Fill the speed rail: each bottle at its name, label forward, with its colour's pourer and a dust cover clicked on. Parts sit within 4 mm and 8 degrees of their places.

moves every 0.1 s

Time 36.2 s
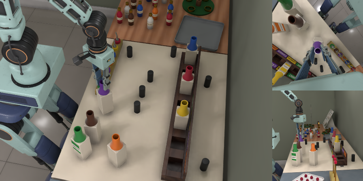C551 R467732451500600500424500565026e400606463

R515489490500490500500
R517492490500486500500
R517493489499483500500
R518494489499481500500
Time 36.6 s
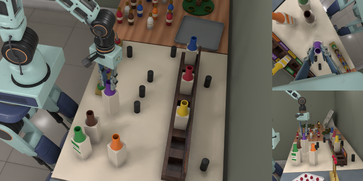C551 R473728447499600500412499548026e405607462

R518494489500481499500
R518494489500481499500
R517495489500481499500
R517496489500481500500
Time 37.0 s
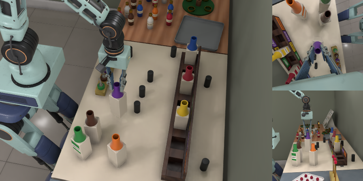C551 R481726442500600500402500521026e411608461

R518495488500481500500
R518495489500481499500
R518496489500481499500e515504501
R518496489499481499500
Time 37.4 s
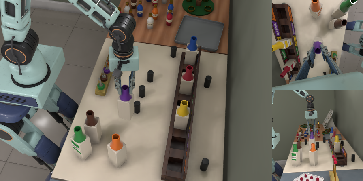C551 R489725437500600501400500492026e418609460

R518497489499480500500
R517496488500480500500
R517496489500481499500
R517497489500481499500
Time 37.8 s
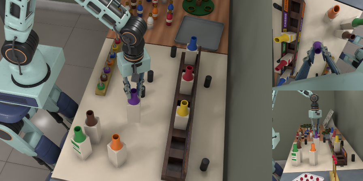C551 R497723432500600500407500463026e424611459

R518497489500481500500
R518497488500481500500
R517496489499481499500
R517496489499481499500
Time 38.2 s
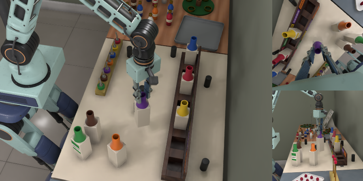C551 R504722427500600500421500438026e431614457

R518496489500481500500
R518498488500481500500
R518497488500481499500
R517497489500481499500
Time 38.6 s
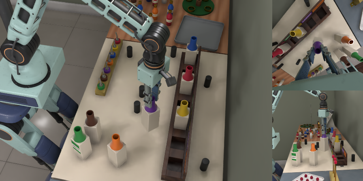C551 R512721422500600500442500418026e437617453

R518497489500480499500
R518498489500481500500
R518497488500481499500
R518498489500481499500
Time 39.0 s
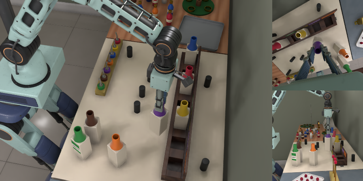C551 R520720417500600500469500405026e443622449

R518498488499481499500
R518499489499481500500
R518499489500481500500
R518500489500482499500
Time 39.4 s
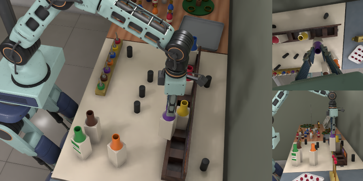C551 R528720412499600500497500400026e450627444

R518501488500484499500
R517503489500488499500
R516505490500491499500
R512507492
